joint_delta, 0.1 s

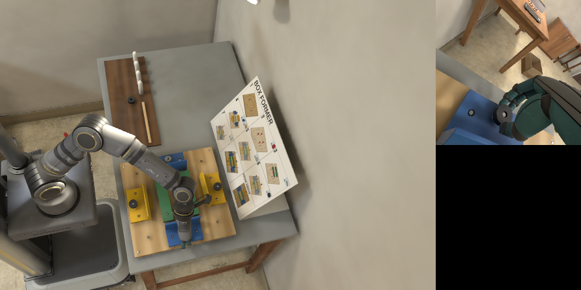R joints -15 38 -48 93 -4 53 83, 462 -239 49, 4 10 -99, -26 -96 -11, 18, tips 3 24 103, 21 54 105, 5 57 105. Torso joints 432. Base. Camera 354 -593 1375, 20 44 -88, 97 -24 9

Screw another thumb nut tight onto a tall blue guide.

R533619486339558723714483t521527489i498490497m499484493 B500500500
